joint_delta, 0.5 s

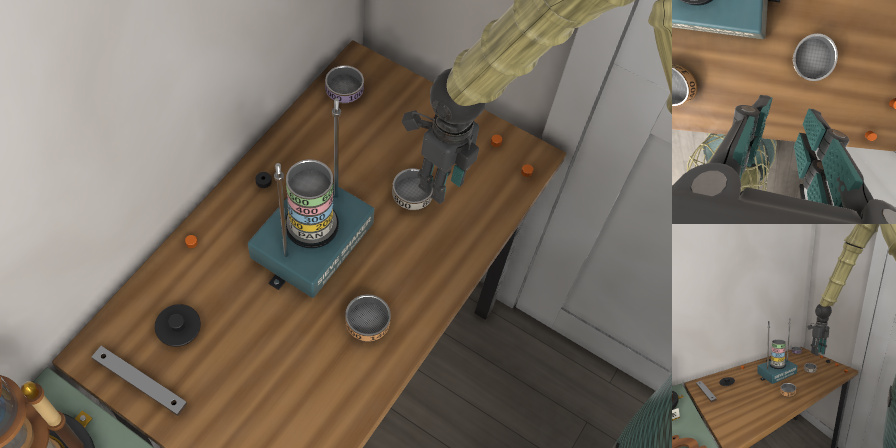R joints 151 14 -22 126 -2 -22 3, 538 -451 179, 0 0 -100, -45 -89 0, 38. Torso joints 608. Camera 444 425 1458, 16 -49 -86, -95 -32 0

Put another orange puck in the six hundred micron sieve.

R470588413452485518473500
